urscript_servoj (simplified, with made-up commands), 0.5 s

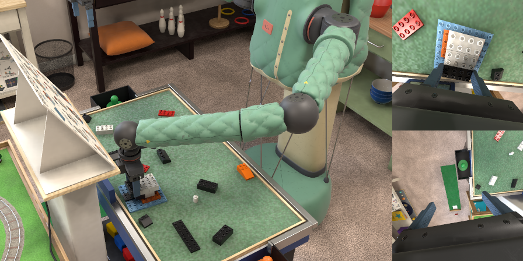R joints 104 59 -85 97 -81 105 -140, 773 -411 370, 0 0 -100, 0 100 0, 110. L joints 91 32 -101 75 93 -79 30, 945 197 64, 0 0 -100, 21 98 0, 62. Torso joints 555. Base. Camera 1488 1254 1198, -48 -63 -61, -80 60 1
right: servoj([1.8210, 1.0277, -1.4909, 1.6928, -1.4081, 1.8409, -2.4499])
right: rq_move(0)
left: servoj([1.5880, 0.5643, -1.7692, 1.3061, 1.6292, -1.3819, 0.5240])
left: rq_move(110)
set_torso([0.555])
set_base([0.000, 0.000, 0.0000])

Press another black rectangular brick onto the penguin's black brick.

right: servoj([1.8212, 1.0291, -1.4906, 1.6947, -1.4080, 1.8405, -2.4493])
left: servoj([1.5983, 0.5640, -1.7855, 1.3118, 1.6384, -1.3740, 0.5279])
left: rq_move(76)
set_base([0.000, 0.000, 0.0002])
